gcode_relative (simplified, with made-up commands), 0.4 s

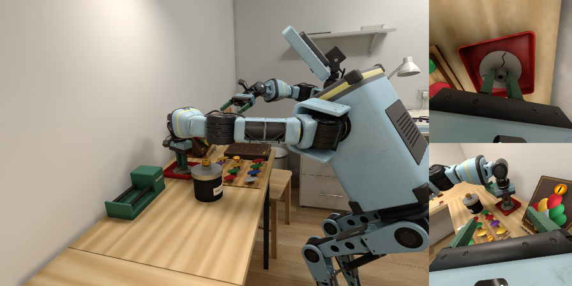R 559 150 236, 9 93 -35, 99 -10 0, 110. L 613 434 32, 0 0 -100, 100 -2 0, 25. Base. Camera -220 1064 479, 67 -67 -32, -72 -69 -6

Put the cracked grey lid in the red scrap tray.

T2 G91 G1 X0.3 Y0.2 Z-5.6 A0.0 B0.0 C0.0 S43.7
